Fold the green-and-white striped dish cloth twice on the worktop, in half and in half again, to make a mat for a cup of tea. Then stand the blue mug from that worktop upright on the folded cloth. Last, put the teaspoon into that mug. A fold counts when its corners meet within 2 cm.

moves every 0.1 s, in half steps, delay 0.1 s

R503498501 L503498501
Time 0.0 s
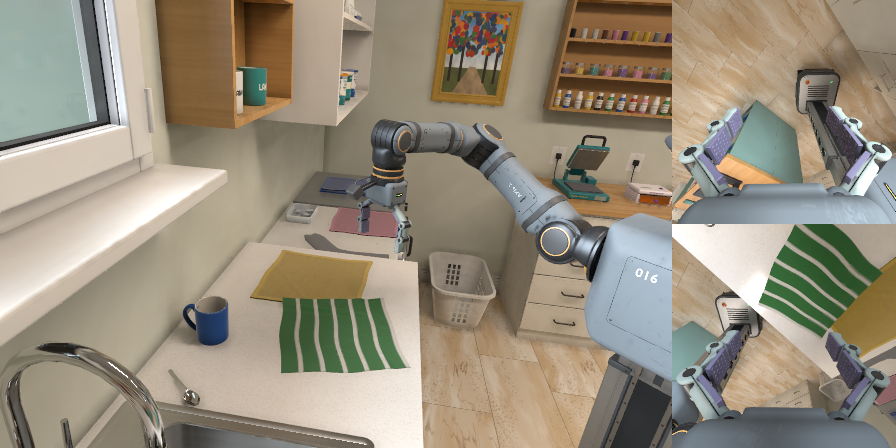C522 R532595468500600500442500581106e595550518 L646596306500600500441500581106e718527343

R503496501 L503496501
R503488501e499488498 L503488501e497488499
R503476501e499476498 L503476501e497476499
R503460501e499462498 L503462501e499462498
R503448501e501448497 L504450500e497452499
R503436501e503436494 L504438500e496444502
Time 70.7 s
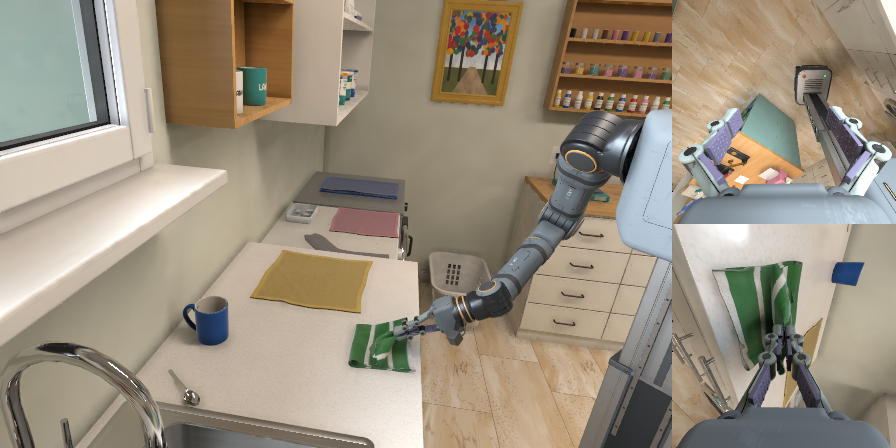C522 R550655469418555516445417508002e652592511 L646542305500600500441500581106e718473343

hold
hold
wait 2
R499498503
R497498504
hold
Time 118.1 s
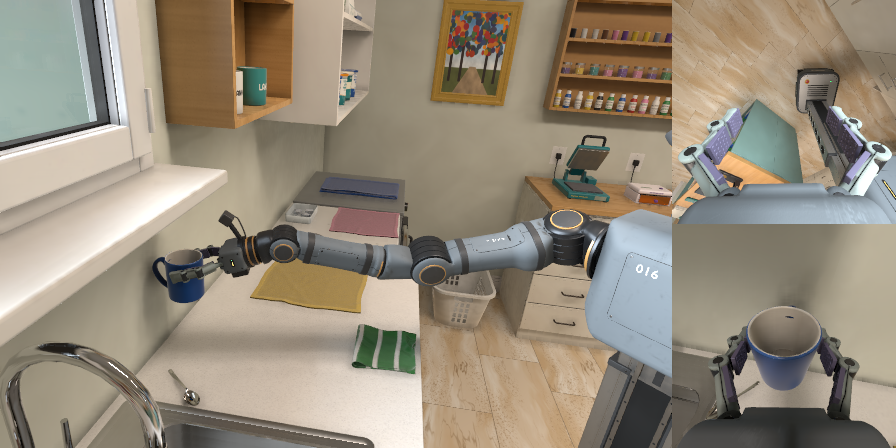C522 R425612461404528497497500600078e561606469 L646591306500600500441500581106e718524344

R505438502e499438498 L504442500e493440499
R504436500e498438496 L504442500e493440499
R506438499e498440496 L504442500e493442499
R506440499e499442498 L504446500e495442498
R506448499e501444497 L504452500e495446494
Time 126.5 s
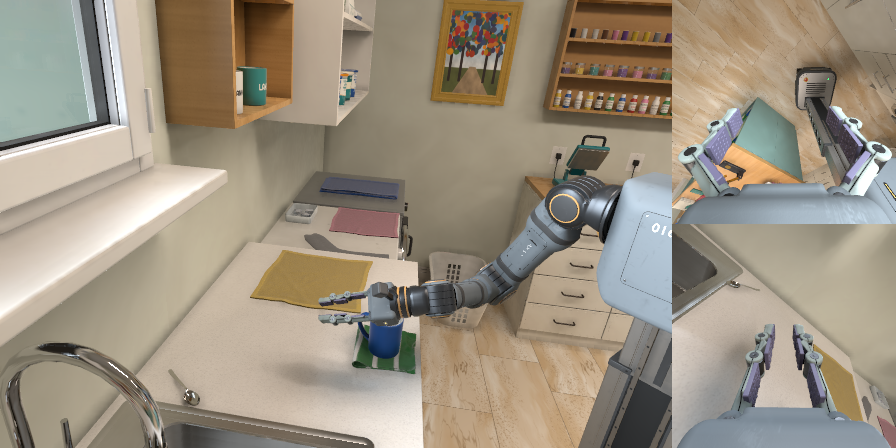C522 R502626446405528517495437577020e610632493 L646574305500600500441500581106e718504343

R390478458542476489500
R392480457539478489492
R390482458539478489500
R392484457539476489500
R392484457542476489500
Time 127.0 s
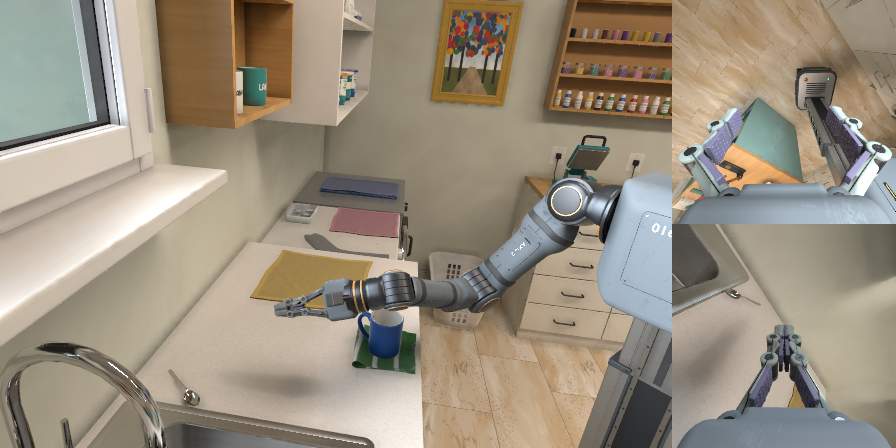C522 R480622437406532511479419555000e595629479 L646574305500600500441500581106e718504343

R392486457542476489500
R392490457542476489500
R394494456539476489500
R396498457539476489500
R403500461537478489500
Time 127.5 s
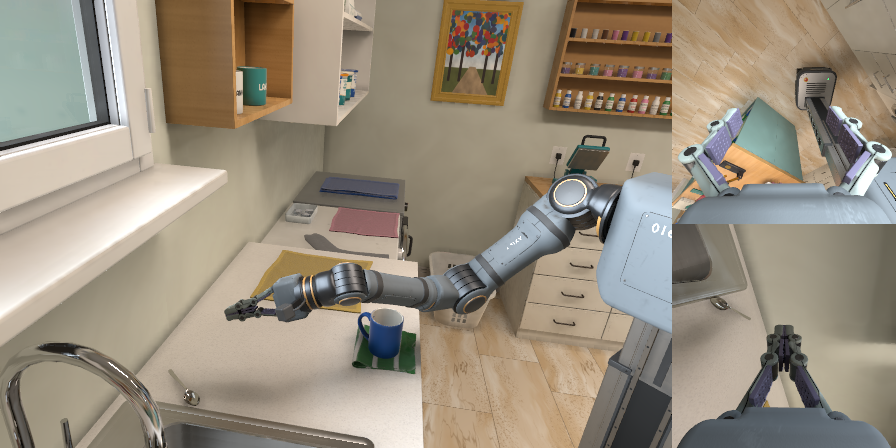C522 R457619429407537506466409525000e580619463 L646574305500600500441500581106e718505343

R424500467530482493500
R449500475522486495500
R476500483
hold
R500500496502498499500
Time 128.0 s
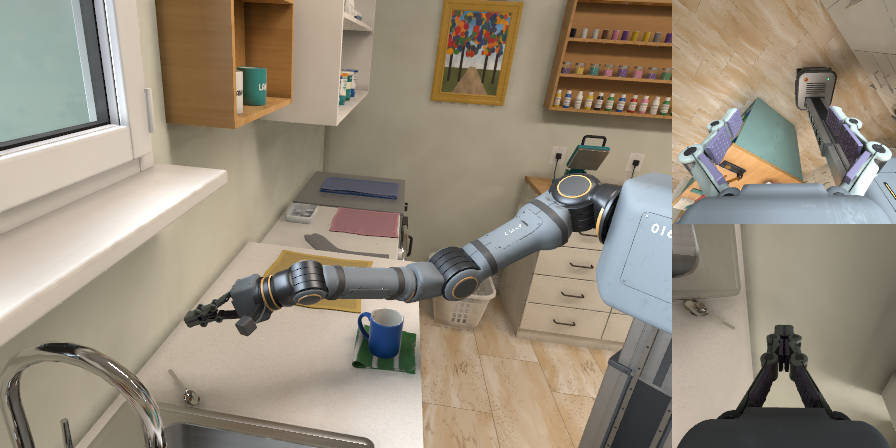C522 R441619423409541504459409503000e569603451 L646574305500600500441500581106e719505343

hold
hold
hold
hold
R505502502 L503502501
R505510502e498508496 L504512503e495510498
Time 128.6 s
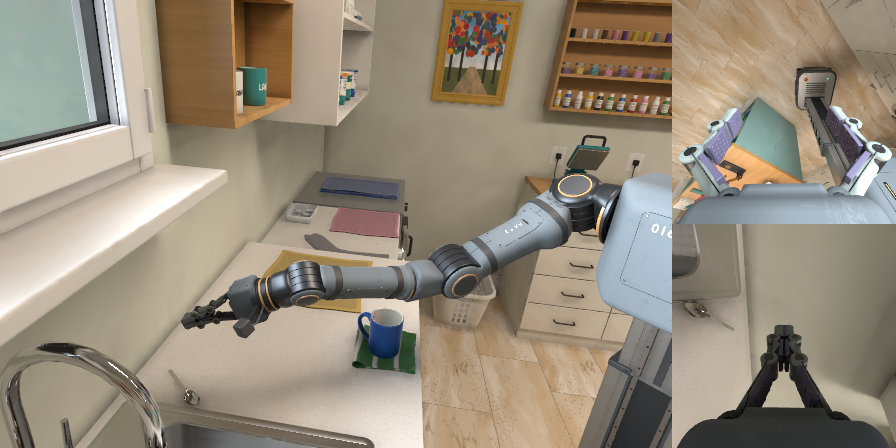C522 R441620423409541503459409501000e569602450 L646574305500600500441500581106e719505343

R504526503e498522496 L504526503e493524499
R503542501e498538496 L503544501e493542499
R503558501e498548496 L503558501e494554497
R503564501e500554496 L501564502e495558494
R503562501e498554496 L503562501e495558496
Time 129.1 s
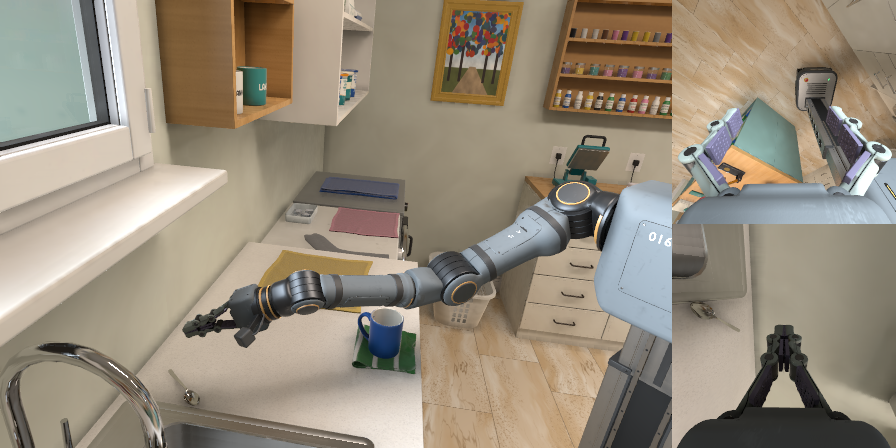C522 R441626423409541503459409502000e569607450 L646580305500600500441500581106e719510342

R504558503e498554496 L503560501e495556498
R504554503e498552496 L503558501e495556498
R504554503e498552496 L504556503e495554498
R503552501e498550496 L504554503e493554499
R503550501e498550496 L503552501e494554501
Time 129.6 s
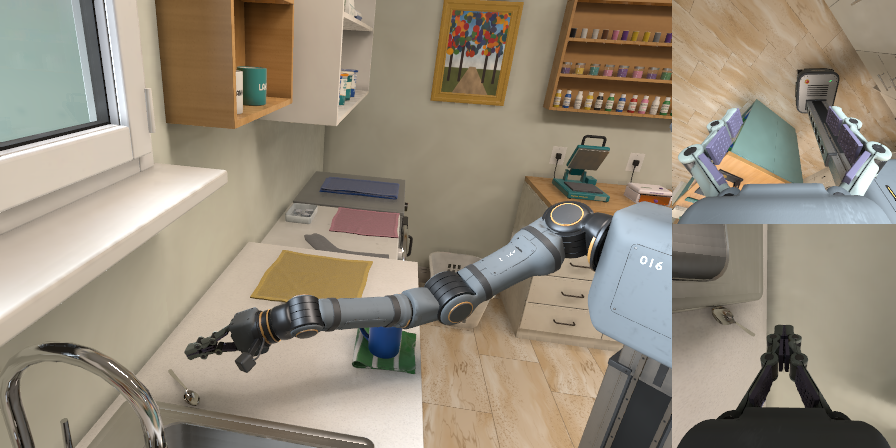C522 R441638423409541503459409502000e569619450 L646592305500600500441500581106e719522342

R503550501e498552496 L503552501e494554501
R504552503e498552496 L503552501e494554501
R504552503e498552496 L503554501e494554501
R504548503e498550496 L503550501e492552502
R503538501e496548497 L503540501e492548506
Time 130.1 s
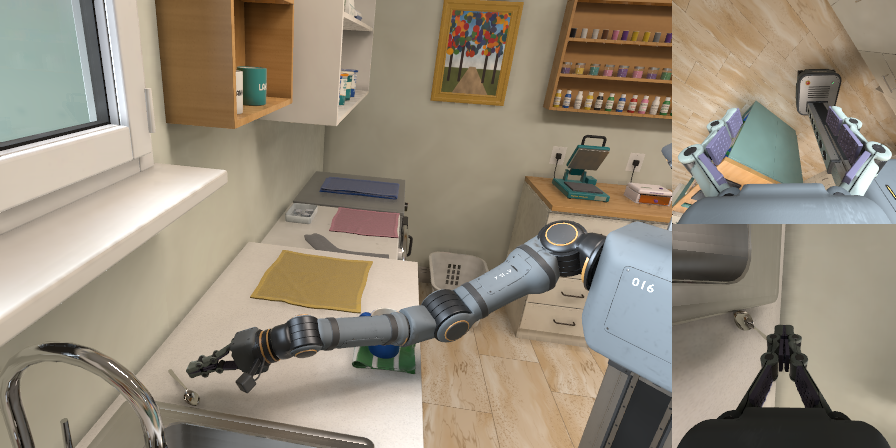C522 R441649423409541503459409502000e569630450 L646603305500600500441500581106e719533342

R503524501e496532497 L503524501e492532506
hold
hold
hold
hold
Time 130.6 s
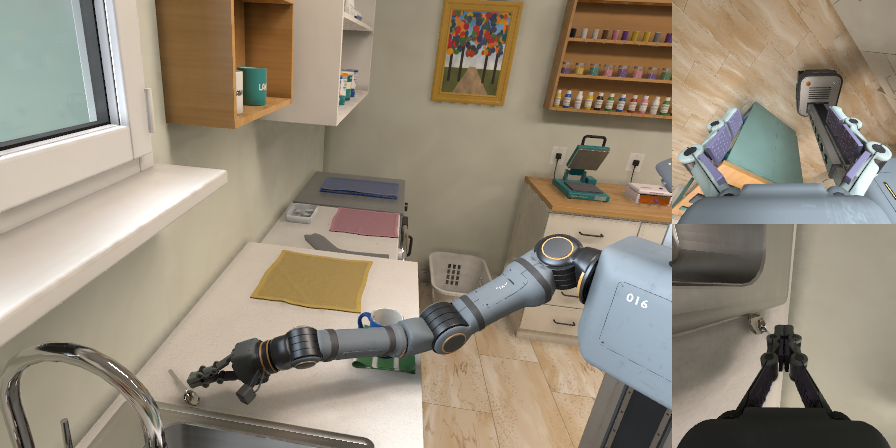C522 R441655423409541503459409502000e569637450 L646608305500600500441500581106e718540343

R501508502
R497518499
R495534498
R492544497501502502500
R495548498
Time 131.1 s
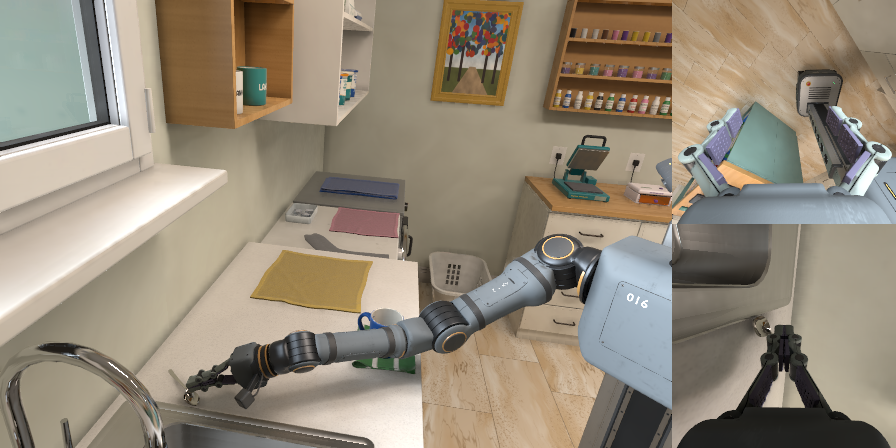C522 R440658422409541503459409502000e569636450 L646609305500600500441500581106e718540343

R498540501
R507528505500504500500
R515516512500508500500
R528512528499518498500
R541510544499526498500
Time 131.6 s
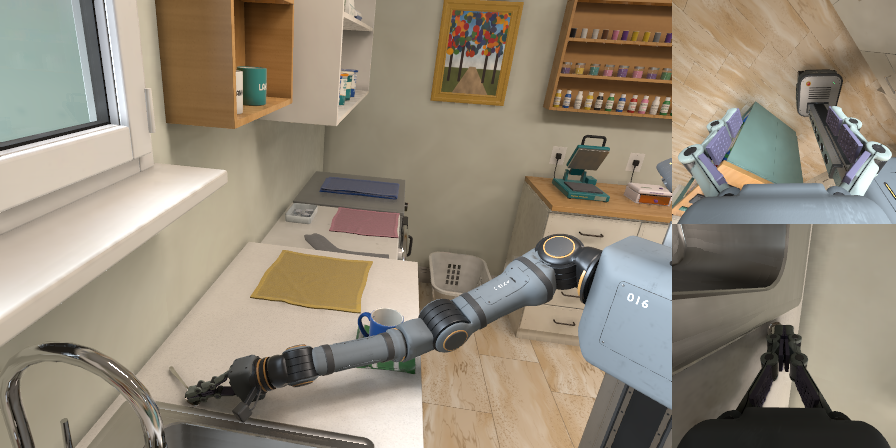C522 R440664423408540506460408503000e568633448 L647609305500600500441500581106e718539343

R551510559499536498500 L499500503
R558510567501540497500
R559510570501544497500
R562510571501546497500
R562510571501546497500
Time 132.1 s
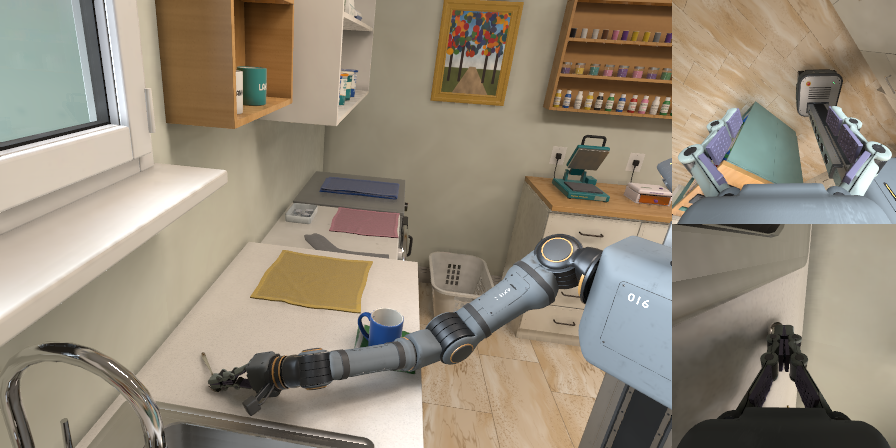C522 R450664433412540527462408512000e574644451 L647609305500600500441500581106e718539343

R562508571501546497500
R561508574501546497500
R561508574501548497500
R561508574500548496500
R560508572500548496500
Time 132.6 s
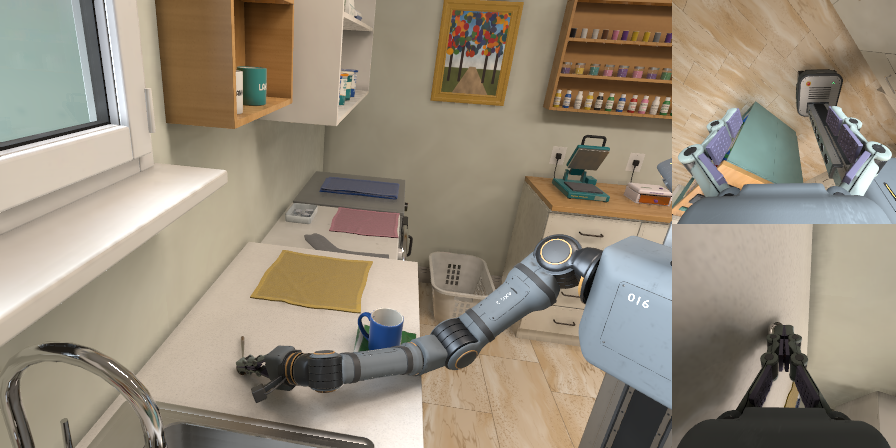C522 R461664447424539552468408523000e577649453 L647609305500600500441500581106e718539343

R560508572500546496500
R560508572501546497500
R561508574501546497500
R559508570499546498500
R553508563499540498500
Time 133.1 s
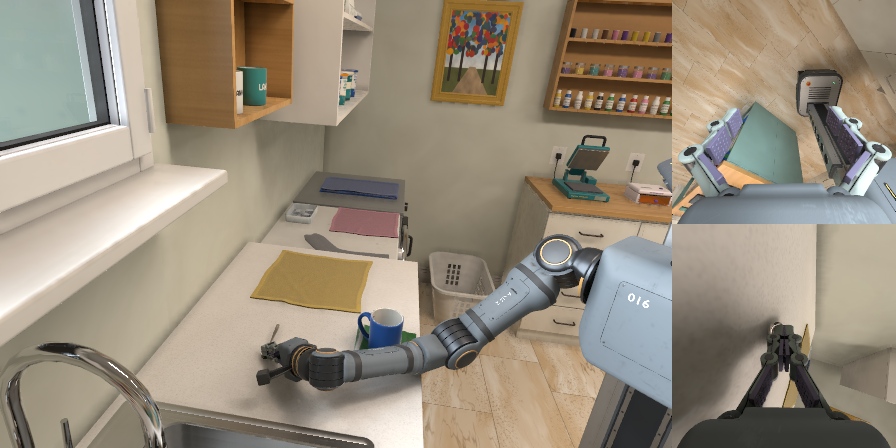C522 R473664460443540572476408532000e578650454 L647609305500600500441500581106e718539343

R542508550498532496500
R528508533
R516508518498512496500
hold
hold
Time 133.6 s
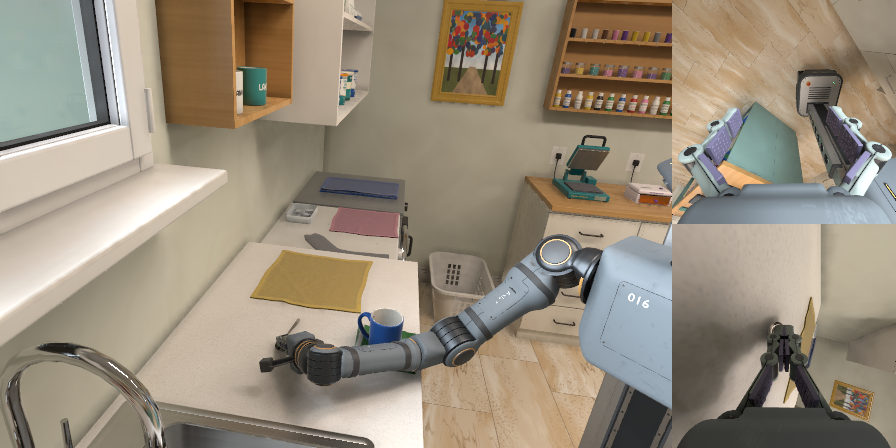C522 R479664467456540581482408536000e577650456 L647609305500600500441500581106e718539343

R503508505
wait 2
R503498505
R503486505
R502464504499500494500
R503446501500500491510
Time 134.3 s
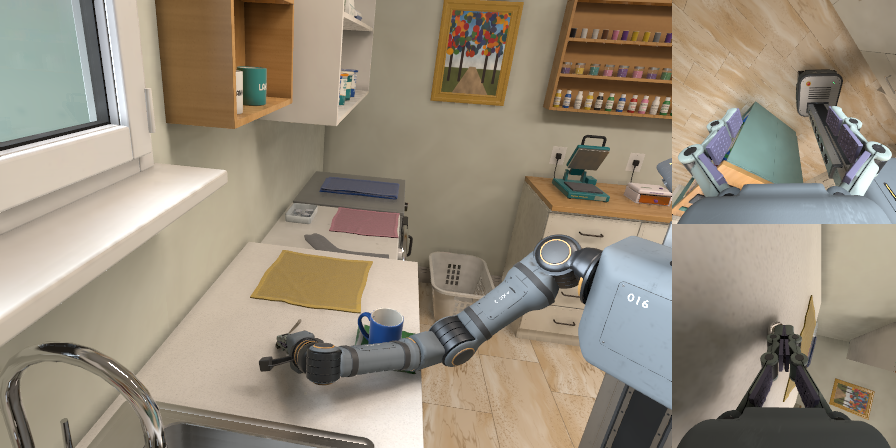C522 R479664468458541581481409536000e577650456 L646609305500600500441500581106e718539343

R504444495498498483507
R507458492498498474509
R506474490495496464500
R505488493494496458509
R506494499490494455500
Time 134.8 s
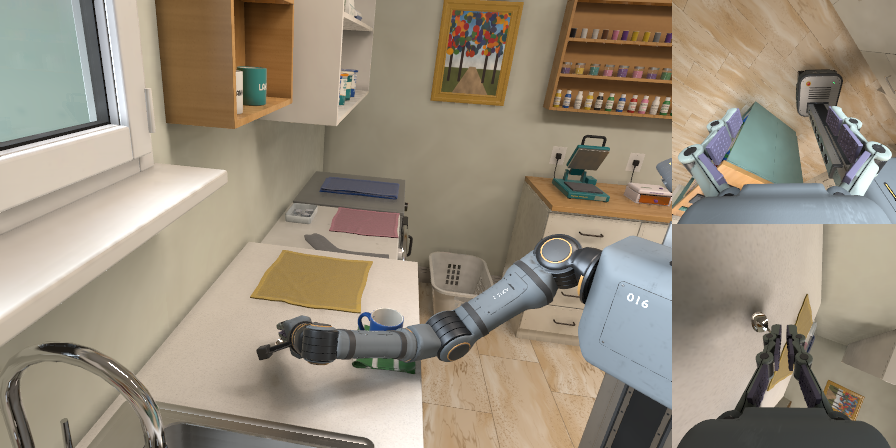C522 R479655466463548580467413537011e574645455 L646609306500600500441500581106e718539343

R507496505490494455503
R509496513488492456500
R509496518486492456504
R508496523484490456500
R509494525480490458504
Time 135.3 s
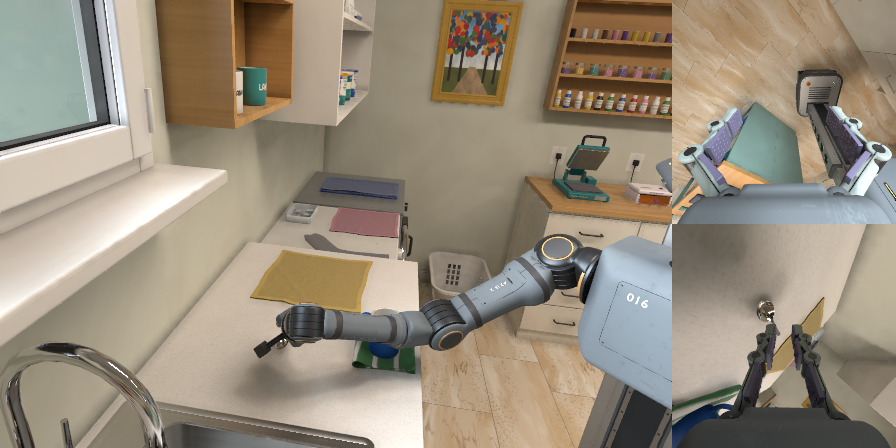C522 R480655468477563574441431541021e569638454 L646609306500600500441500581106e718540343

R509494529479488459500
R510496533477488460503
R511496537478486462500
R511496539476484463500
R511494542473484467500
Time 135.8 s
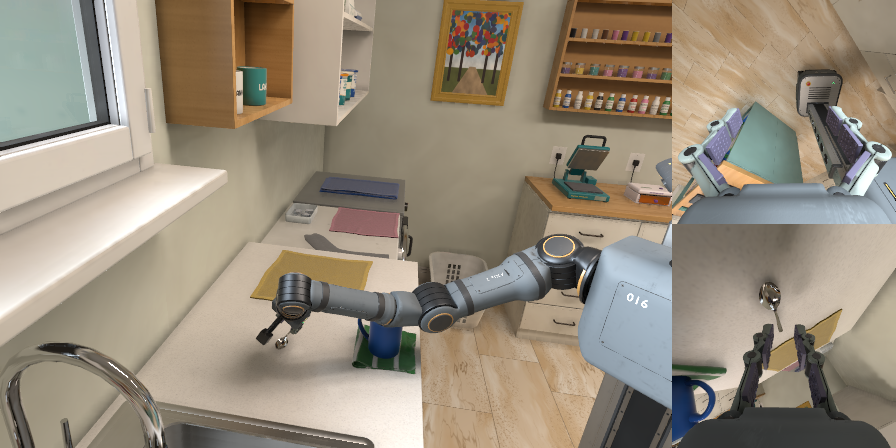C522 R482655474491578562421456543028e564629459 L646609306500600500441500581106e718540343

R512494545472484467500
R513494550470482468500
R514496556469482471500
R512494562468482474500
R512494562469482476500
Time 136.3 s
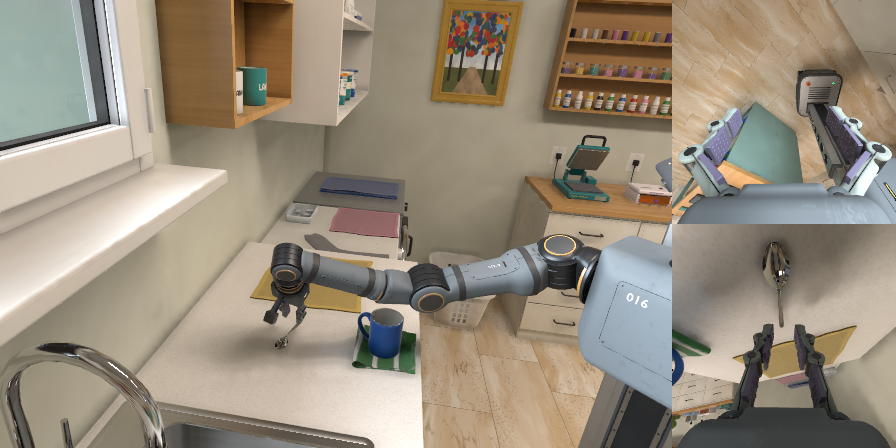C522 R484654483503589545409484538028e561622466 L646609306500600500441500581106e718540343

R511494551475484482500
R511496537482488487500
hold
R505498509
hold
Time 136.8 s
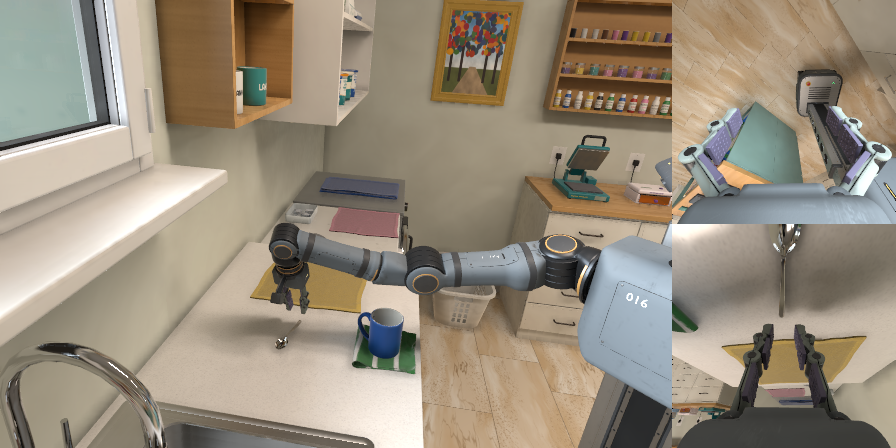C522 R485654492510594533405500531028e559614473 L646609306500600500441500581106e718539343

R503496501500500500500
hold
hold
R504498500
R504502500
R506510499500502500500
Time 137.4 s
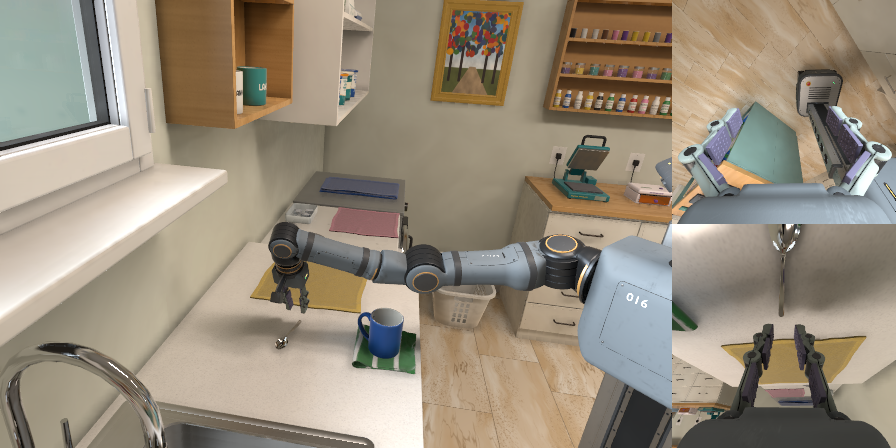C522 R485654492510594532405500531028e559613473 L646609306500600500441500581106e718539343

R507524496
R509540495500504500500
R508548494
R507548496
R505538497
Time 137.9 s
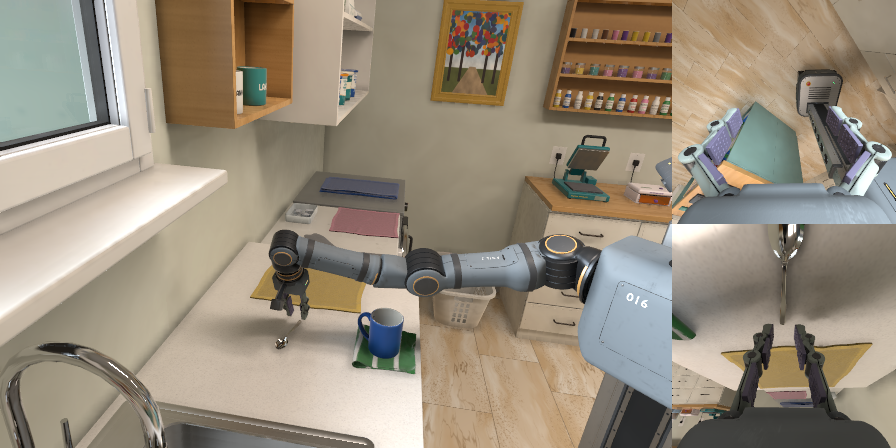C522 R485659492511594532405500532028e560616473 L646609306500600500441500581106e718539343

R506526499
R505514497
hold
hold
hold
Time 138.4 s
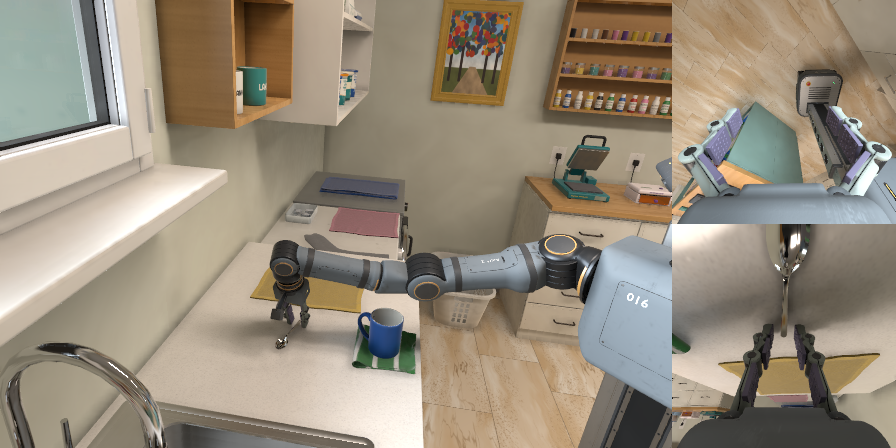C522 R486664491511594533406500533028e560619473 L646609306500600500441500581106e718539343

R504504498499500498490
R504504498499500498490
R504504498499500498490
hold
R504504500500500500476
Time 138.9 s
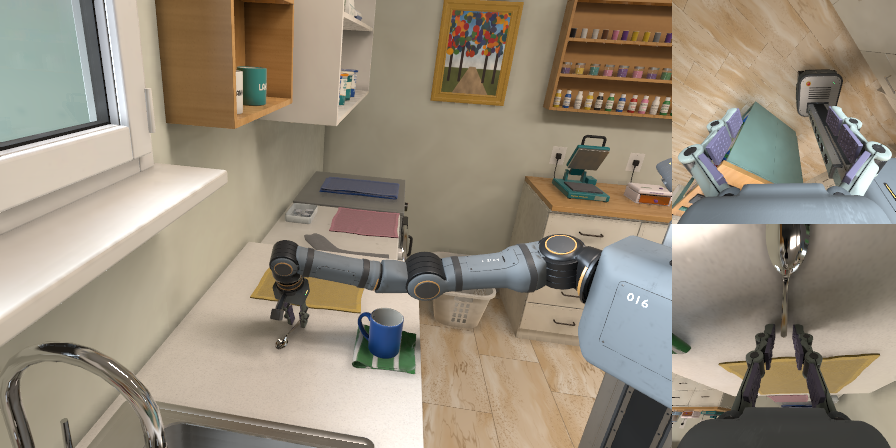C522 R485664491511594533406500533019e560618473 L646609306500600500441500581106e718539343

hold
hold
hold
hold
hold
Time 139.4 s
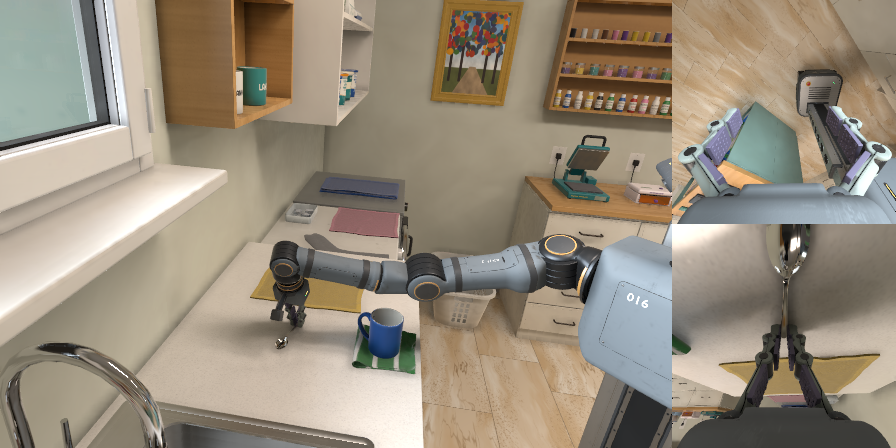C522 R485665491511594533406499533007e560619473 L646609306500600500441500581106e718539343

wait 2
R504494500
R504484500
R503468501
R503452501
R505450502
R504458500
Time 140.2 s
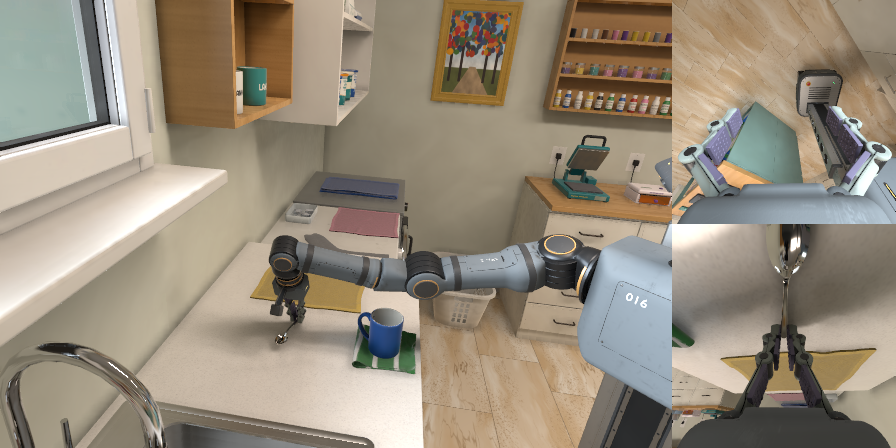C522 R485660491511594532406500533007e560617473 L646609306500600500441500581106e718539343

R505474502
hold
R504494500
hold
hold
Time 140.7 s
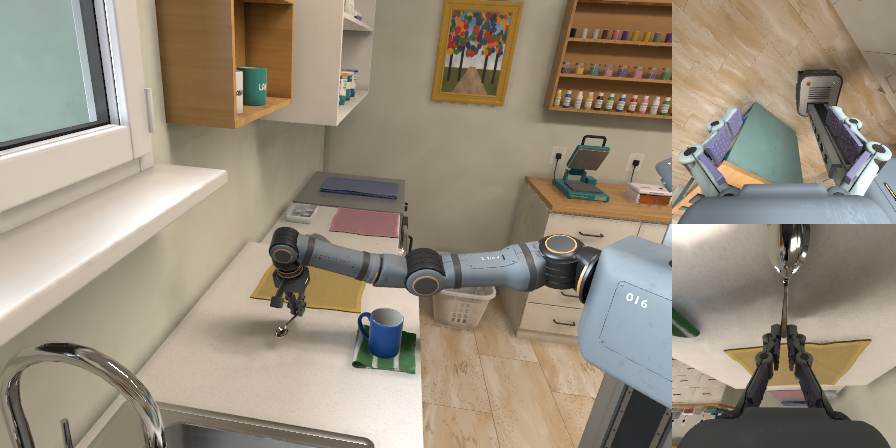C522 R485656491511594533406500533007e560615473 L646609306500600500441500581106e718539343

hold
R498484496504496503500
R492468493507492505500
R479438486515484512500
R469412480522478516500
R463394477530474518500
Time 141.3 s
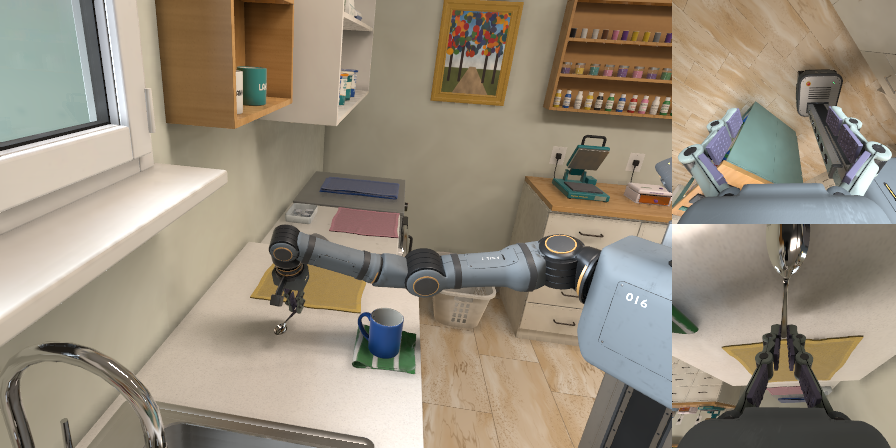C522 R484652490508593536405497529007e560615472 L646609306500600500441500581106e718539343

R464388474533472521500
R470392473538472521500
R477402474540474520500
R487410475543476518500
R495416473544478515500
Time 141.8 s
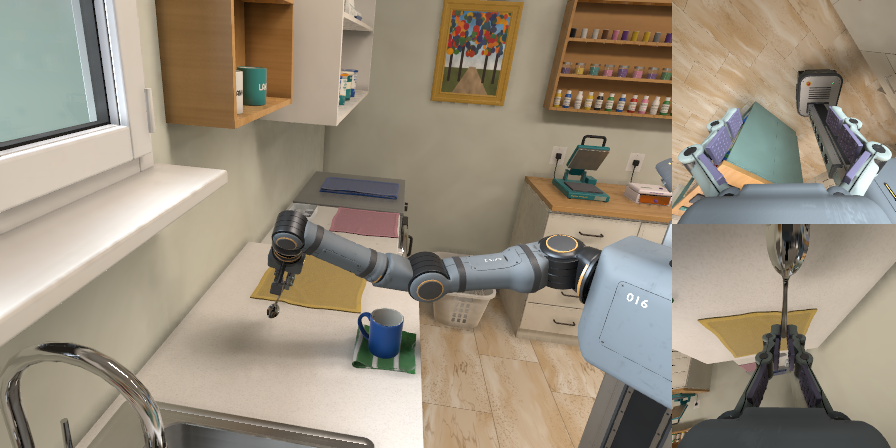C522 R477632485488582555403479509007e559614464 L646609306500600500441500581106e718539343

R505420470546480514500
R515424468548482513500
R524430465548484513500
R535434464549484512500
R548442462549486512500
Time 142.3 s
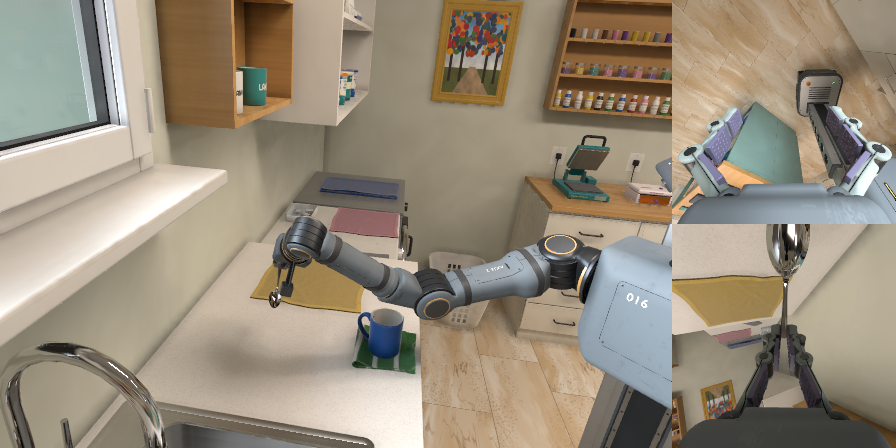C522 R477616479471560575405470487007e562622458 L646609306500600500441500581106e718539343

R563450460551488512500
R582460462550492510500
R597468465550496510500
R617480473547500507500
R630490481544504506500
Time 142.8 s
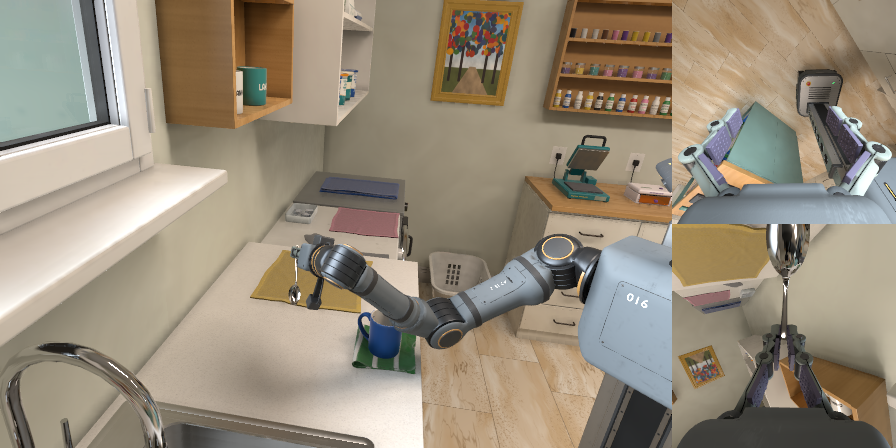C522 R489606471460529587410470468007e569638453 L646609306500600500441500581106e718539343

R640502492540506504500
R646510503537508501500
R646518516533510498500
R646524525528512497500
R643528531525514496500
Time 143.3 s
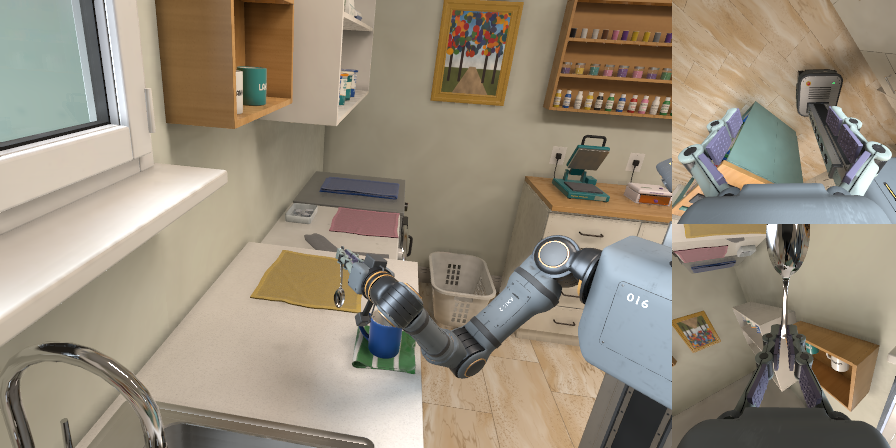C522 R516606469461504592410478462007e586658455 L646609305500600500441500581106e718539343

R635528533522512495500
R611524530518510495500
R582518523512508496500
R549510515
R523506509504504498500
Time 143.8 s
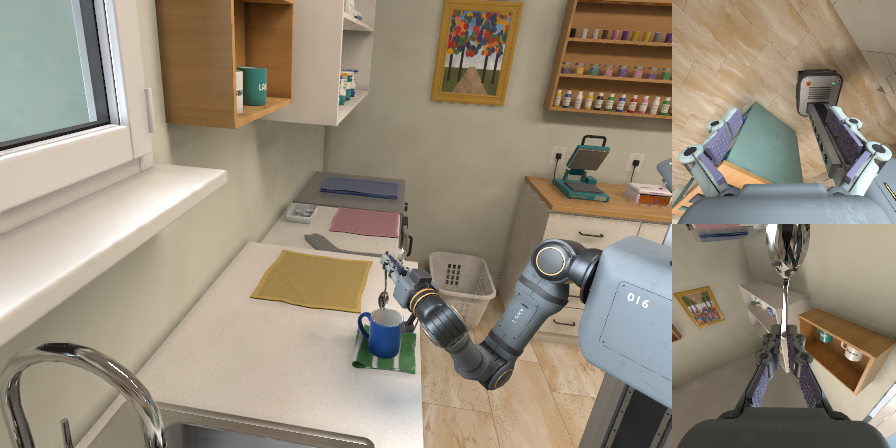C522 R541611474466491594407485465007e605670461 L647609306500600500441500581106e718539343

hold
hold
hold
R503498501
hold
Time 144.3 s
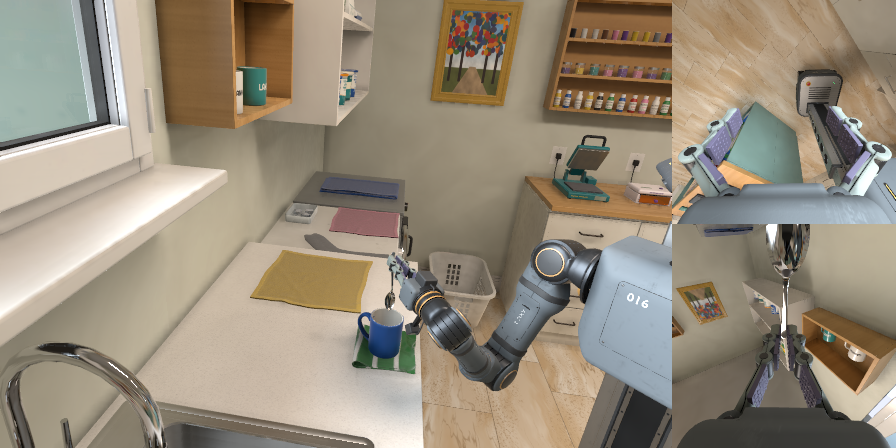C522 R543612475468490594407487467007e607671462 L646609305500600500441500581106e718539343

hold
hold
R500508500
R499520498
R500542496501500502500
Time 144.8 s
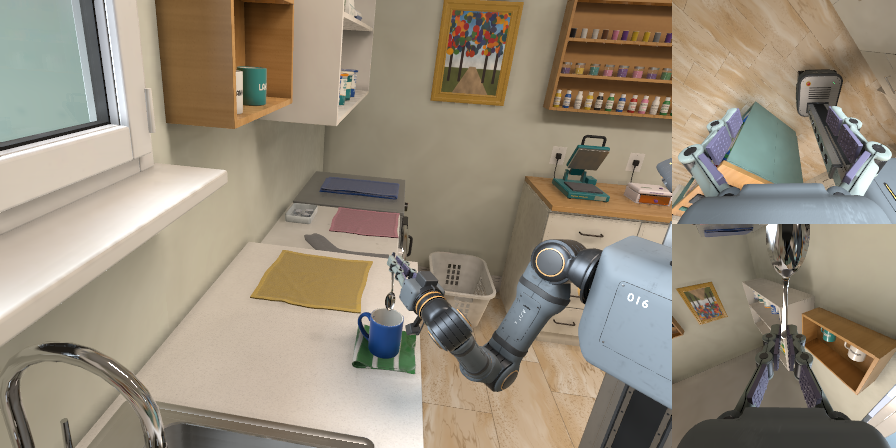C522 R543612475468490594407487467007e608671461 L646609305500600500441500581106e718539343

R500560491
R498576488
R497582486
R498582488498500501500
R499578489
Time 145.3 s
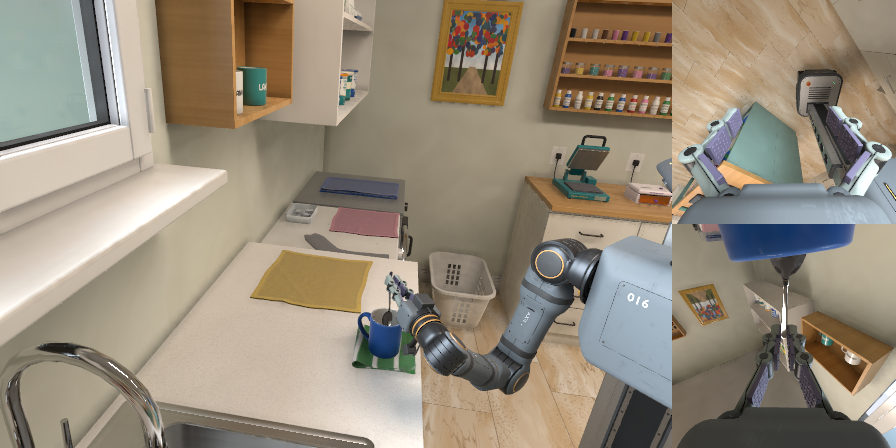C522 R543625472468489594407486466007e615674462 L646609305500600500441500581106e718539343

R499566494
R500552496
R500534500
R500520500
R501510502
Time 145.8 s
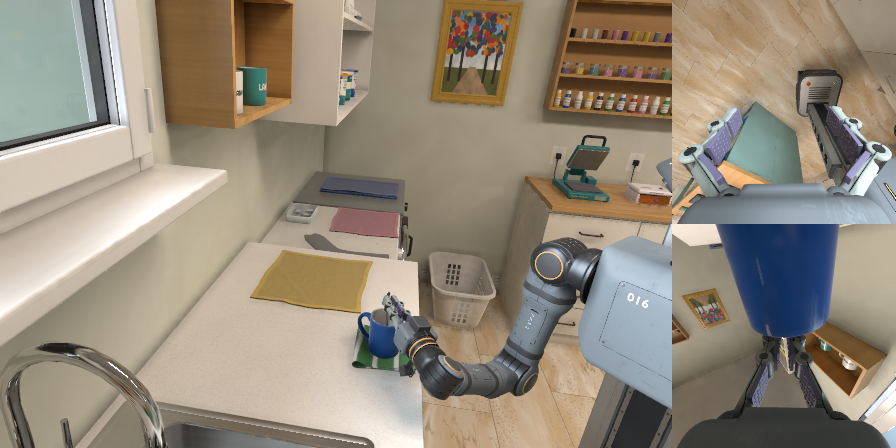C522 R542637471468489594407486467007e620675462 L646609305500600500441500581106e718539343

hold
hold
hold
R501498502500500500523
hold
hold
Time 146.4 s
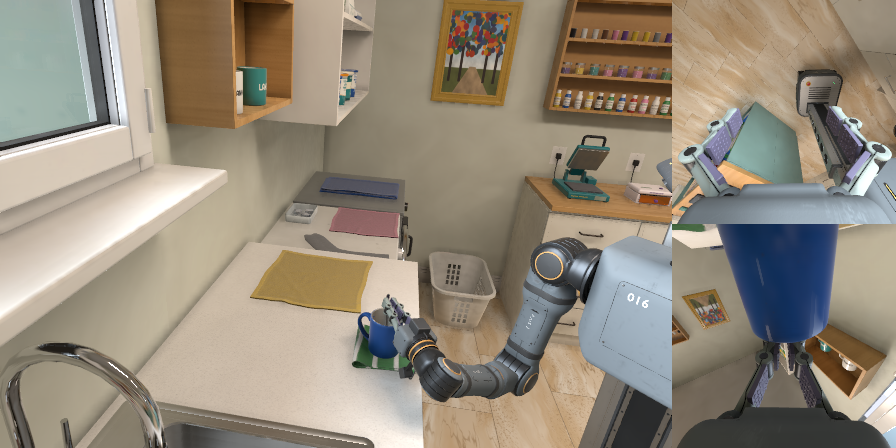C522 R542638471468489594407486466008e621675462 L646609305500600500441500581106e718539343

hold
hold
hold
R501498502
R502490499
R505478493
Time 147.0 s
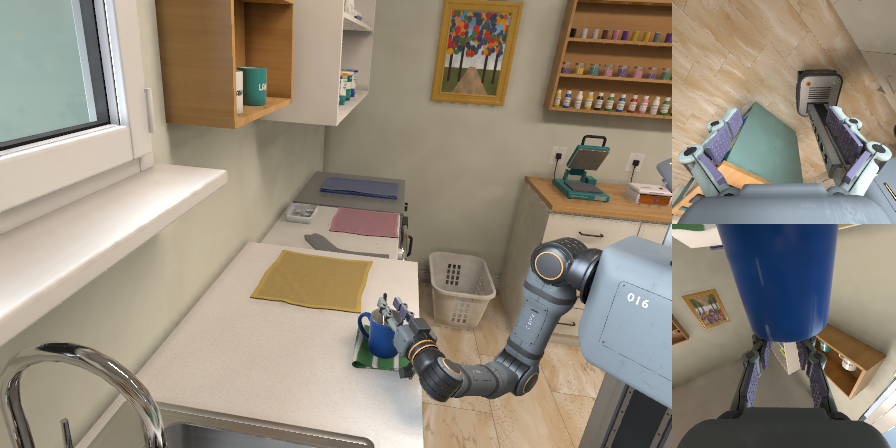C522 R542638471468489594407486466030e621675462 L646609305500600500441500581106e718539343

R509458479
R513442468
R514440466
R513448468
R509468482
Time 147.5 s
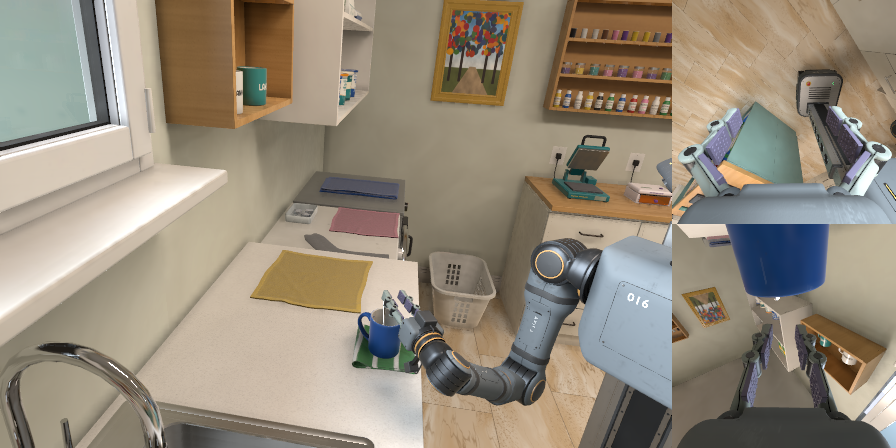C522 R544629466468490594407486467030e621674454 L646609305500600500441500581106e718539343

R504484491
hold
R501498502
hold
hold
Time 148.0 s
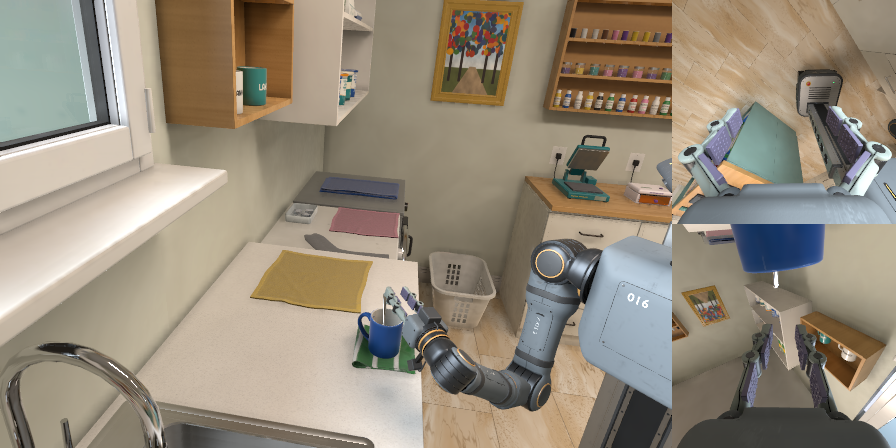C522 R545626464468490594407486467030e622673449 L646609305500600500441500581106e718539343

hold
hold
hold
hold
hold
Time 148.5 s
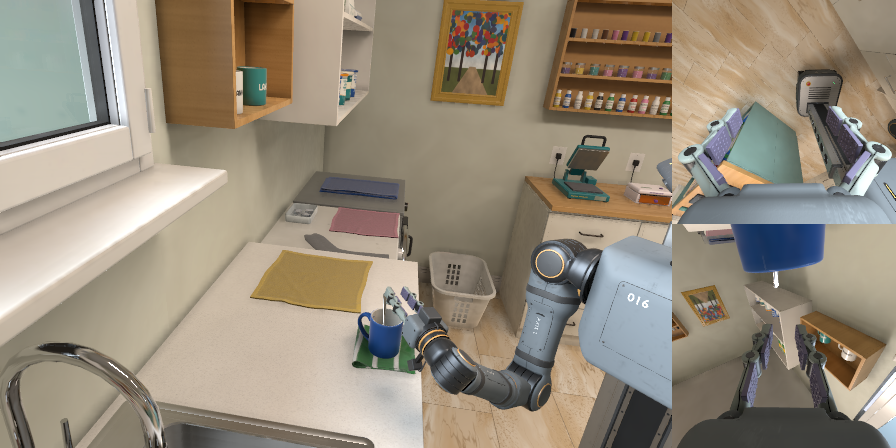C522 R545626464468489594407486466030e622673449 L646609305500600500441500581106e718539343

done
